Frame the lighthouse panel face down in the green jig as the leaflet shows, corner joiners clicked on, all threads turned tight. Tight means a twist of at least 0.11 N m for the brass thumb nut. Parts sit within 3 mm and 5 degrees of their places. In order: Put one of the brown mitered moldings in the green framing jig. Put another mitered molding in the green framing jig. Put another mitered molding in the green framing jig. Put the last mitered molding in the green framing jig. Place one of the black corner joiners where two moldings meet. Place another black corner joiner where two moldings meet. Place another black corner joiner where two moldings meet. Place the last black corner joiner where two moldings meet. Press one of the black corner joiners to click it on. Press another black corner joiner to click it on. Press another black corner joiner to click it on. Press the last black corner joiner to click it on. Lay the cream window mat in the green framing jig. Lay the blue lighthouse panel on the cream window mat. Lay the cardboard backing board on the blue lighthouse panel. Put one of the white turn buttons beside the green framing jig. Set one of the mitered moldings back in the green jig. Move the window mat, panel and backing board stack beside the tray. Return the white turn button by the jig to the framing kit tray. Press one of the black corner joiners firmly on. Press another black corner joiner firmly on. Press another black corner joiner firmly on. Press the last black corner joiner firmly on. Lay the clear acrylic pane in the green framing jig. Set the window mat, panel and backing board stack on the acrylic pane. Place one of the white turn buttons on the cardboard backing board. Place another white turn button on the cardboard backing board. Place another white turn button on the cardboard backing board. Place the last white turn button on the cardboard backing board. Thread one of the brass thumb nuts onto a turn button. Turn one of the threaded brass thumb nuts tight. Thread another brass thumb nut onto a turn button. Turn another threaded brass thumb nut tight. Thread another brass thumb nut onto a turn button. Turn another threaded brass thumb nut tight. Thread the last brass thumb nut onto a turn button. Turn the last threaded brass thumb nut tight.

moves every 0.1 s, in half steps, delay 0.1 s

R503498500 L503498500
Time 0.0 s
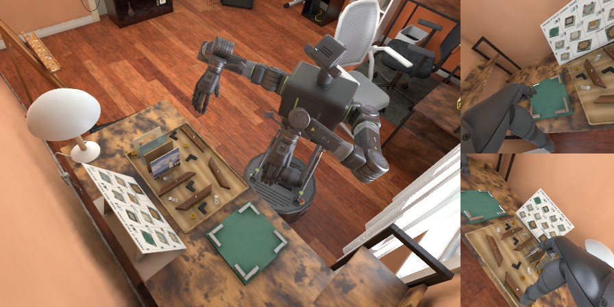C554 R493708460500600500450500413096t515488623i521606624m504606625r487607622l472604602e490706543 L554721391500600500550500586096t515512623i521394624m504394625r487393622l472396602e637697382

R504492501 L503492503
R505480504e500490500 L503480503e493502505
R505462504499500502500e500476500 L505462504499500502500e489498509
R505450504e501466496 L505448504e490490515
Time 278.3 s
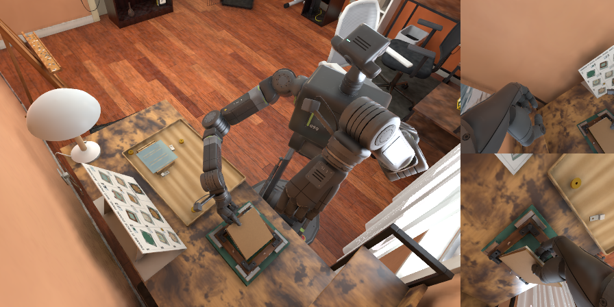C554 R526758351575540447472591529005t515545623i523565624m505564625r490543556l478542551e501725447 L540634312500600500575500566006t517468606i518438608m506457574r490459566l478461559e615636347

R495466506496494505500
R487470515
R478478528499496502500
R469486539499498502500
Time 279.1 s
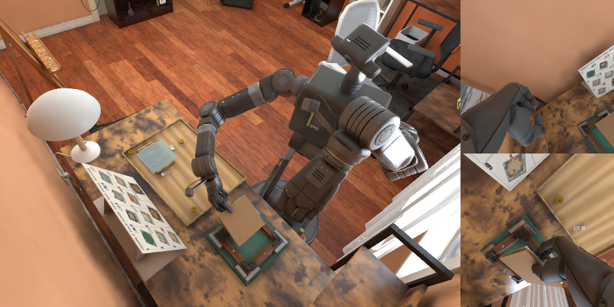C554 R515752363575541449468591526005t515545623i523565624m505564625r490543556l478542551e497721459 L540634312500600500575500566006t517468606i518438608m506457574r490459566l478461559e615636347

R464496548
R464496548499500502500
R462496547
R462496547
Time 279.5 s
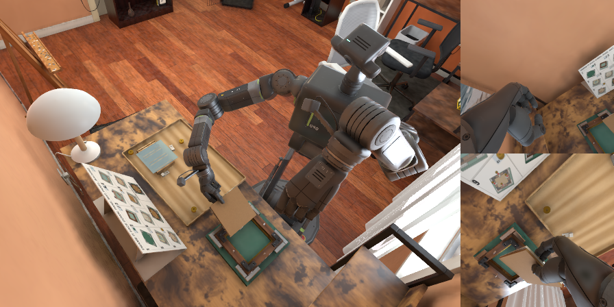C554 R509752371575541448467591525005t515545623i523565624m505564625r490543556l478542551e495719466 L540634312500600500575500566006t517468606i518438608m506457574r490459566l478461559e616636347

R462496547499498502500
R462496547
R462498547
R463504545
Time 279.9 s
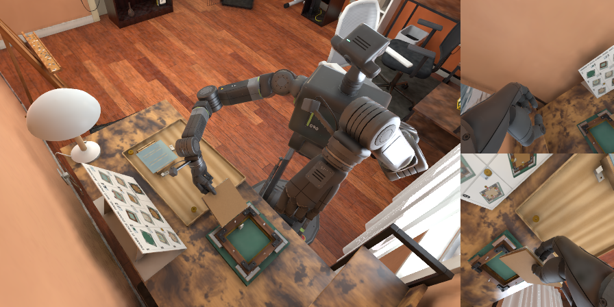C554 R499752382575541449467591524005t515545623i523565624m505564624r490543556l478542551e494715476 L540634312500600500575500566006t517468606i518438608m506457574r490459566l478461559e616636347

R467512540
R475522531499500502500
R487530521i499488496
R495536509m500486494
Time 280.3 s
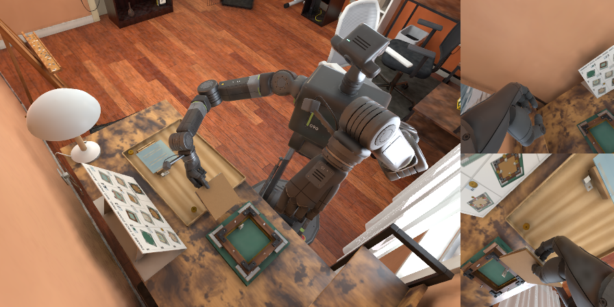C554 R494756388575541448466591524005t515545623i523565624m505564624r490543556l478542551e494714481 L540634312500600500575500566006t517468606i518438608m506457574r490459566l478461559e616636347

R500540503498500499500e504508501
R503540500i499489496
R503538500
R502540501
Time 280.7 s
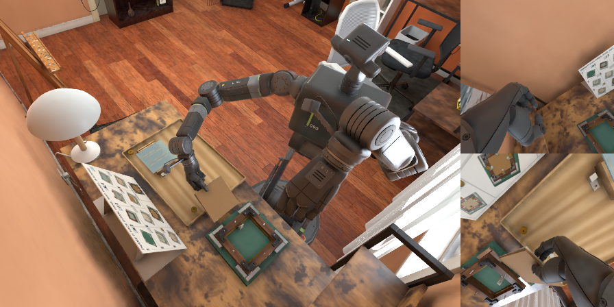C554 R494763388575540448467591523005t515545623i523565624m505564624r490543556l478542551e495715482 L540634312500600500575500566006t517468606i518438608m506457574r490459566l478461559e616636347

R503538503
R503522500t501524488
R503506500
hold
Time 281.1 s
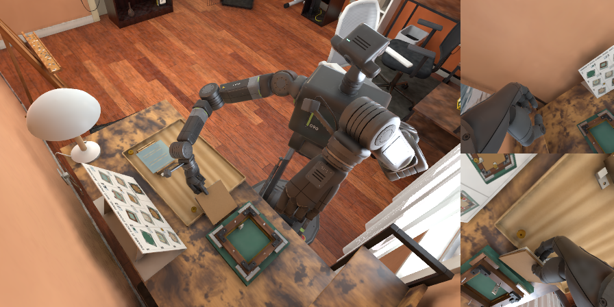C554 R494770388575540448467591523005t515544623i523565623m505564624r490543556l478542551e496718481 L540634312500600500575500566006t517468606i518438608m506457574r490459566l478461559e616636347

hold
Rm500486494
hold
R503496500
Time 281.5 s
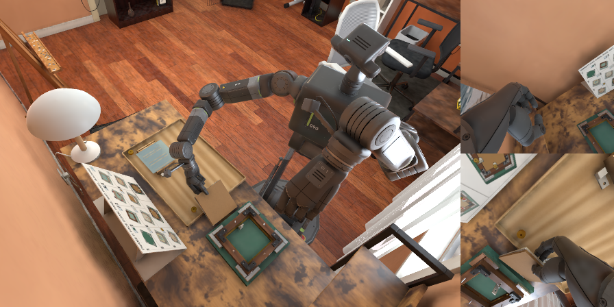C554 R494770388575541448467591523005t515544623i524564623m506564624r490543556l478542551e496718481 L540634312500600500575500566006t517468606i518438608m506457574r490459566l478461559e616636347

Ri498490497
hold
R503496500498500499500
hold
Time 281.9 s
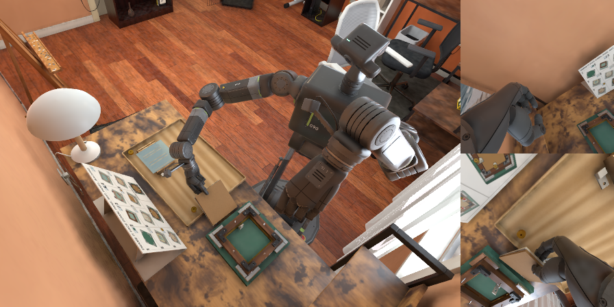C554 R494770388575540448467592523005t515544623i523565623m506564624r490543556l478542551e496718481 L540634312500600500575500566006t517468606i518438608m506457574r490459566l478461559e616636347

hold
hold
Rt502525487
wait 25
R503504500500502497500
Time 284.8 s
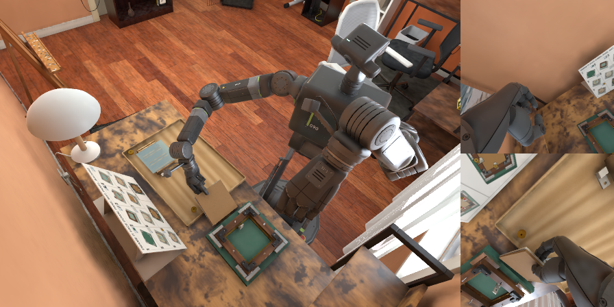C554 R494770388575540448467592523005t515544623i523565623m506564624r490543556l478542551e496718481 L540634312500600500575500566006t517468606i518438608m506457574r490459566l478461559e616636347

R506510500498504493500
R507514498497504492500
R507512498497502492500
R505510497498502493500
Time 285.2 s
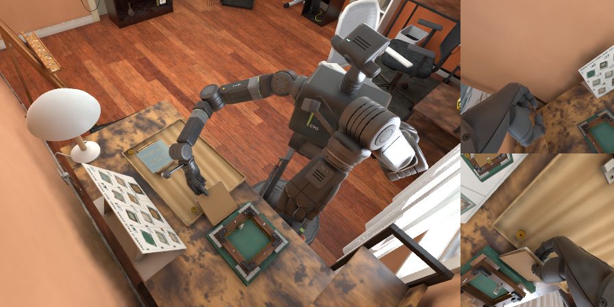C554 R494772388576535446472594522005t515544623i523565623m506564624r490543556l478542551e497720480 L540634312500600500575500566006t517468606i518438608m506457574r490459566l478461559e616636347

R505508497500500494500
hold
hold
hold
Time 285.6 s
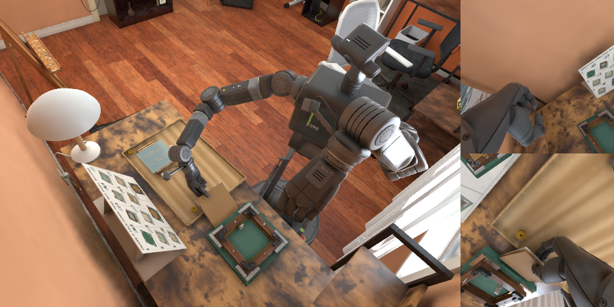C554 R495774387577533446475594522005t515544623i523565623m506564624r490543556l478542551e498721479 L540634312500600500575500566006t517468606i518438608m506457574r490459566l478461559e616636347

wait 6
Rt502523489i500491498m500487495
Rt501511496i500496499m500494498
Rt500499500i499500500m499500500
Ri499501500m499501500
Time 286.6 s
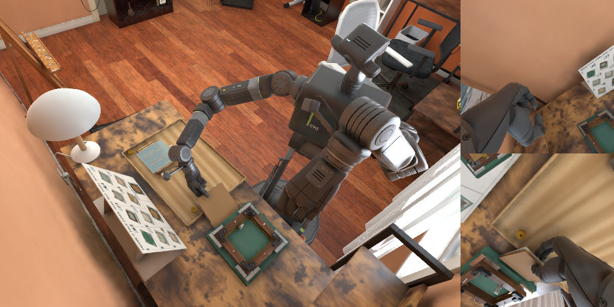C554 R495774387577533446475594522007t515543623i523566624m506564625r490543556l478542551e498721479 L540634312500600500575500566006t517468606i518438608m506457574r490459566l478461559e616636347

Rt499499500i500502500m500502500
Rt500499500i500502500m500502500
R503498500t500497500i500504500m500504500
Rt500486501i501508501m500507500r500498504l500500503
